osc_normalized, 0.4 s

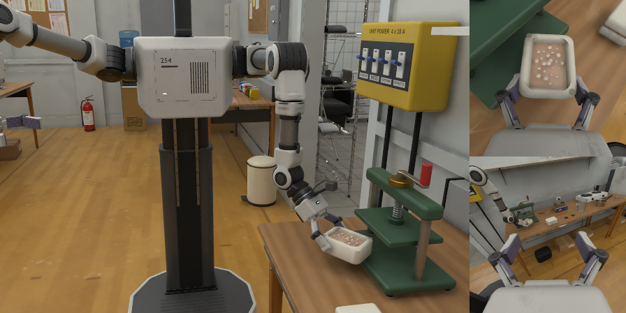R 631 -366 387, 39 92 -7, 91 -40 -9, 96. L 632 358 62, 61 46 -65, 60 -80 0, 85. Camera 1516 -62 594, -94 16 -30, 16 99 0

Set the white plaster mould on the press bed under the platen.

[0.000, 0.000, 0.000, 0.000, 0.000, 0.000, -1.00, 0.059, 0.095, -0.006, -0.003, 0.002, 0.462, -0.56]
